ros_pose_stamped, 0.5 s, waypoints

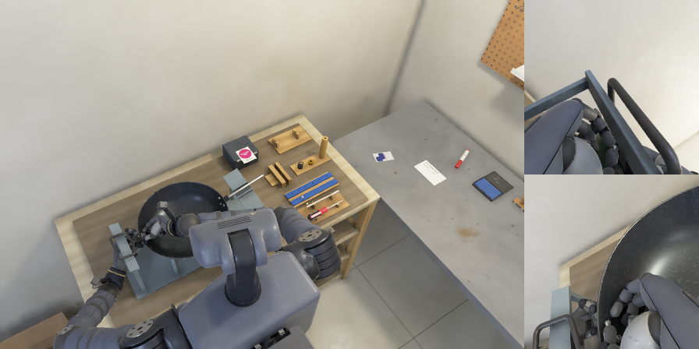R 554 115 176, 14 86 -48, 84 -37 -40, 4, tips 18 33 106, 18 61 108, 7 44 74, -10 40 66, -22 40 59. L 557 117 177, -4 -94 35, -99 -1 -14, 0, tips 17 -36 106, 19 -54 107, 7 -44 65, -10 -43 57, -22 -41 52. Base. Camera -294 184 1478, 52 -34 -78, -52 -85 2
right_pose: {position: {x: 0.5543, y: 0.1149, z: 0.1764}, orientation: {x: -0.771, y: -0.385, z: -0.298, w: 0.412}}
right_gripper: {position: 0.0043}
right_thumb: {thumb_x: 0.0175, thumb_y: 0.0328, thumb_z: 0.1062}
right_index: {index_x: 0.0180, index_y: 0.0607, index_z: 0.1078}
right_middle: {middle_x: 0.0067, middle_y: 0.0436, middle_z: 0.0737}
right_ring: {ring_x: -0.0098, ring_y: 0.0402, ring_z: 0.0661}
right_little: {little_x: -0.0216, little_y: 0.0397, little_z: 0.0589}
left_pose: {position: {x: 0.5570, y: 0.1170, z: 0.1775}, orientation: {x: 0.361, y: -0.441, z: 0.612, w: 0.548}}
left_gripper: {position: 0.0000}
left_thumb: {thumb_x: 0.0172, thumb_y: -0.0359, thumb_z: 0.1057}
left_index: {index_x: 0.0192, index_y: -0.0542, index_z: 0.1073}
left_middle: {middle_x: 0.0066, middle_y: -0.0441, middle_z: 0.0650}
left_ring: {ring_x: -0.0098, ring_y: -0.0426, ring_z: 0.0575}
left_little: {little_x: -0.0218, little_y: -0.0414, little_z: 0.0524}
base: {forward: 0.0000, left: 0.0000, turn_left: 0.000}

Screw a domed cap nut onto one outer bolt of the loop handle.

right_pose: {position: {x: 0.5547, y: 0.1160, z: 0.1762}, orientation: {x: -0.771, y: -0.383, z: -0.300, w: 0.411}}
right_gripper: {position: 0.0000}
right_thumb: {thumb_x: 0.0175, thumb_y: 0.0374, thumb_z: 0.1061}
right_index: {index_x: 0.0186, index_y: 0.0562, index_z: 0.1077}
right_middle: {middle_x: 0.0066, middle_y: 0.0436, middle_z: 0.0738}
right_ring: {ring_x: -0.0099, ring_y: 0.0403, ring_z: 0.0657}
right_little: {little_x: -0.0208, little_y: 0.0389, little_z: 0.0595}
left_pose: {position: {x: 0.5566, y: 0.1161, z: 0.1784}, orientation: {x: 0.361, y: -0.441, z: 0.612, w: 0.548}}
left_gripper: {position: 0.0001}
left_thumb: {thumb_x: 0.0188, thumb_y: -0.0391, thumb_z: 0.1045}
left_index: {index_x: 0.0198, index_y: -0.0507, index_z: 0.1055}
left_middle: {middle_x: 0.0066, middle_y: -0.0441, middle_z: 0.0649}
left_ring: {ring_x: -0.0098, ring_y: -0.0427, ring_z: 0.0572}
left_little: {little_x: -0.0215, little_y: -0.0415, little_z: 0.0525}
